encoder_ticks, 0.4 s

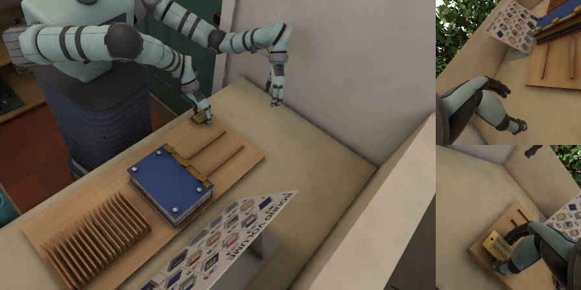R joints 126 9 -114 93 94 -74 148, 474 100 33, 0 0 -100, 99 -14 0, 44, tips 13 11 105, 20 67 105, 5 68 105. L joints 70 32 0 69 89 -116 13, 667 229 167, 0 0 -100, -73 68 0, 60, tips 13 -3 104, 18 -76 105, 4 -76 105. Torso joints 182. Base. Camera 913 -549 858, -30 55 -78, 81 58 10
3483,2151,748,3108,3113,1207,3729,44,13,11,105,20,67,105,5,68,105,2841,2407,2052,2838,3056,726,2193,60,13,-3,104,18,-76,105,4,-76,105,182,0,0,2048

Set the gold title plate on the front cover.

3483,2150,748,3108,3113,1207,3729,23,13,15,105,20,63,105,5,64,105,2841,2407,2053,2839,3057,725,2194,60,13,-4,104,18,-76,105,4,-76,105,182,0,0,2048
